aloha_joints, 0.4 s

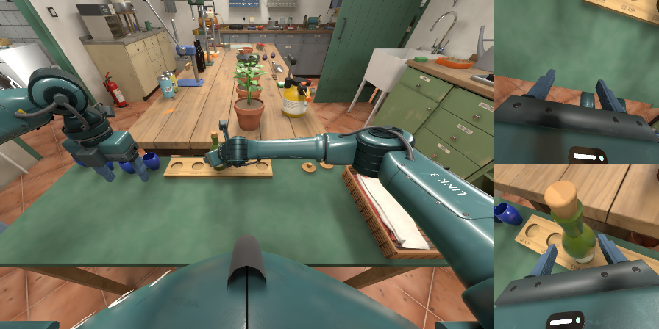R joints 81 9 -100 84 -144 46 65, 572 114 886, 63 44 -64, 58 -82 0, 78. L joints 81 69 -70 119 -87 102 49, 383 302 983, 0 0 -100, 0 -100 0, 78. Torso joints 367. Base. Head 0 45. Camera 111 0 1297, 71 0 -71, 0 -100 0
[1.413, 1.210, -1.217, 2.074, -1.518, 1.774, 0.861, 0.71, 1.407, 0.154, -1.753, 1.462, -2.507, 0.796, 1.133, 0.71, 0.367, 0.000, 0.000, 0.000, 0.000, 0.785]

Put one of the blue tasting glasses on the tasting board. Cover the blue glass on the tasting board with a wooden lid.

[1.413, 1.209, -1.217, 2.074, -1.518, 1.775, 0.861, 0.71, 1.408, 0.251, -1.737, 1.668, -2.567, 0.895, 1.199, 0.71, 0.367, 0.000, 0.000, 0.000, 0.002, 0.783]
